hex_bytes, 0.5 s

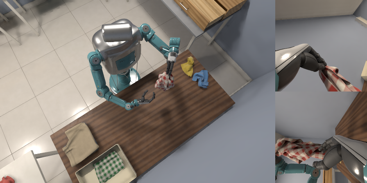R 107 1186 352, 41 -58 71, 91 30 -28, 45, tips 15 17 124, 21 76 125, 4 77 125. L 203 906 404, -14 58 -80, 10 82 57, 0, tips 11 -40 125, 21 -43 123, 5 -51 127. Base. Camera 1487, 0 96 29, 100 0 0

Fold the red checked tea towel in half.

81683E85083B8F086F89A8008008008008008008008008007FC8048027FE834827FFF800800800800800800800800800800800800
